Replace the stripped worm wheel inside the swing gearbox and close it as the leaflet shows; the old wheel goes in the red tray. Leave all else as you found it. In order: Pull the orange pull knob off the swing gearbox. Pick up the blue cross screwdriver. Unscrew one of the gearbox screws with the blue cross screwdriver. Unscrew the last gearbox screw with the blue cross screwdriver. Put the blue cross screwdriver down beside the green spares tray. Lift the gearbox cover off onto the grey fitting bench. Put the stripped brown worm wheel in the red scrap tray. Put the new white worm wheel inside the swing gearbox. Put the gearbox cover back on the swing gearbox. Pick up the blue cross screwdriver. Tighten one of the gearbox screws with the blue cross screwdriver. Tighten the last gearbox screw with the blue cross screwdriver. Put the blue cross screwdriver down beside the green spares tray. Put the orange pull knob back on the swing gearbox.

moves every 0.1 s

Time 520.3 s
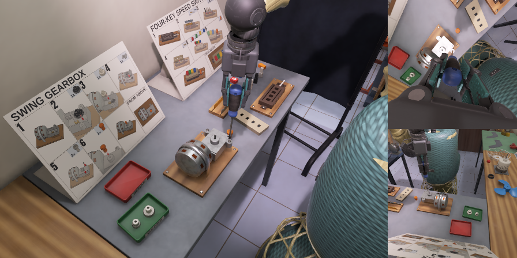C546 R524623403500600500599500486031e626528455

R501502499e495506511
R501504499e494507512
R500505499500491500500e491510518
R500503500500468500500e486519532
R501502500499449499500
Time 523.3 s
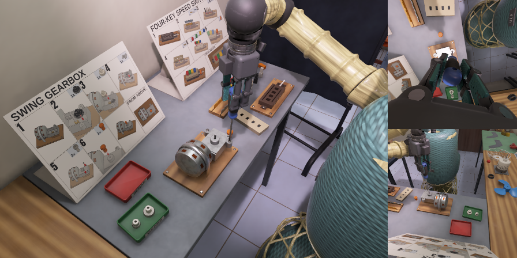C546 R525624404499600500546500411031e569615505

R501494499500519499500e502493499
R500498499500543500500e514477503
R500499499501554501500e519470504
R500499500500555500500
R500499500500555500500e521470502
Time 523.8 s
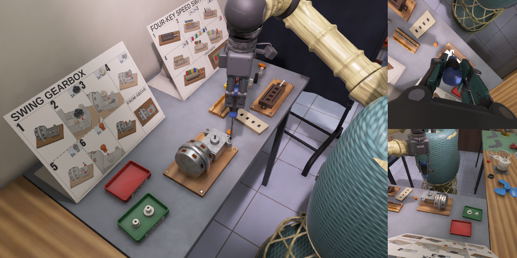C546 R525623403501600500474500403031e575603506

R500499500500555501500e520471500
R500499500501555501500e520470498
R500499500501555500500
R500499500500555500500e521469495
R500499500500555501500e521471495
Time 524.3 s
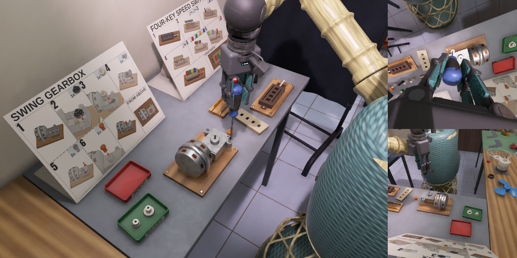C546 R525623403501600500403501476031e586586504

R500499500500555501500e520471493
R500499499501555500500
R501499499501555500500e521469488
R501499500500555500500e521472488
R500499501500555501500e521470486
